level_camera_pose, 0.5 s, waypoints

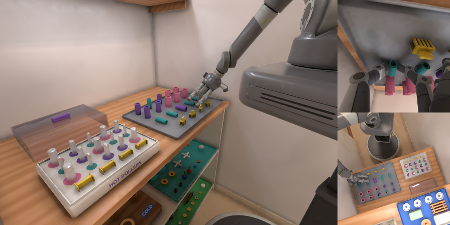R 196 362 971, -44 86 25, -55 -4 -84, 18, tips 0 -24 175, 30 122 159, 0 17 177, -30 122 159. Base. Camera 392, -1 43 90, 100 2 0
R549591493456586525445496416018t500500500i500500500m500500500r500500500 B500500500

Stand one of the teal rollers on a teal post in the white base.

R545575489461589523442496418002t500513495i500484511m500482493r500484511
